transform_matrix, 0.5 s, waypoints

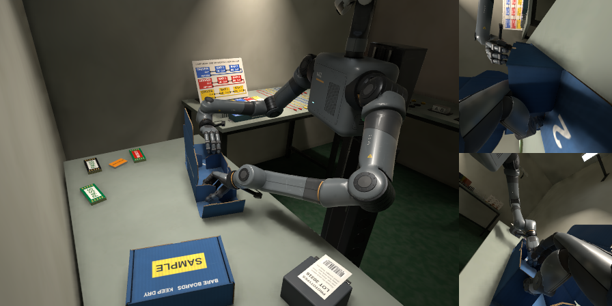R 510 -144 90, -2 61 -79, -2 79 61, 42, tips 18 17 124, 26 75 125, 6 76 125, -15 75 121. L 568 70 20, 68 -3 -73, -7 99 -11, 0, tips 16 -34 122, 23 -46 122, 6 -47 124, -13 -48 120. Base. Camera 664 915 644, -18 -87 -46, -98 19 3
right matrix: -1.000 -0.018 -0.022 0.510 -0.028 0.792 0.610 -0.144 0.006 0.610 -0.792 0.090; gripper: 0.042; thumb: 0.018 0.017 0.124; index: 0.026 0.075 0.125; middle: 0.006 0.076 0.125; ring: -0.015 0.075 0.121
left matrix: -0.727 -0.071 0.683 0.568 -0.123 0.992 -0.029 0.070 -0.676 -0.105 -0.730 0.020; gripper: 0.000; thumb: 0.016 -0.034 0.122; index: 0.023 -0.046 0.122; middle: 0.006 -0.047 0.124; ring: -0.013 -0.048 0.120
base: 0.000 0.000 0.000

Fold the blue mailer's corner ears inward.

right matrix: -1.000 -0.018 -0.019 0.499 -0.026 0.793 0.609 -0.096 0.004 0.609 -0.793 0.095; gripper: 0.033; thumb: 0.017 0.024 0.122; index: 0.026 0.072 0.124; middle: 0.006 0.075 0.124; ring: -0.015 0.071 0.121
left matrix: -0.732 -0.076 0.677 0.567 -0.124 0.992 -0.023 0.074 -0.670 -0.100 -0.736 0.008; thumb: 0.022 -0.067 0.105; index: 0.023 -0.029 0.113; middle: 0.006 -0.036 0.118; ring: -0.012 -0.044 0.118
base: 0.000 0.000 -0.001
